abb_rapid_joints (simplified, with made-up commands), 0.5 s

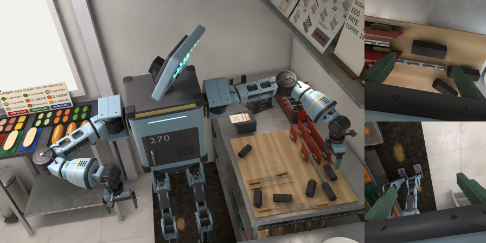R joints 87 67 -91 136 78 -85 70, 299 -269 134, 0 0 -100, 0 -100 0, 110. L joints 66 100 -81 74 102 -69 55, 228 747 115, -2 0 -100, 99 -12 -2, 102. Torso joints 509. Base. Camera 1322 1 1337, -79 4 -61, 14 98 -12
T_ROB_R: MoveAbsJ [86.6,66.9,-90.5,136.2,77.5,-85.0,69.8], v10, fine, tool0;
T_ROB_R: g_MoveTo 110.0;
T_ROB_L: MoveAbsJ [65.8,100.0,-81.1,74.0,102.1,-69.0,55.5], v10, fine, tool0;
T_ROB_L: g_MoveTo 102.3;
Set_torso [508.9];
Set_base [0.0,0.0,0.0];

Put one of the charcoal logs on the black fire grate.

T_ROB_L: MoveAbsJ [65.8,99.5,-80.7,73.8,101.8,-68.8,57.0], v10, fine, tool0;
Set_base [-0.1,-0.1,0.0];
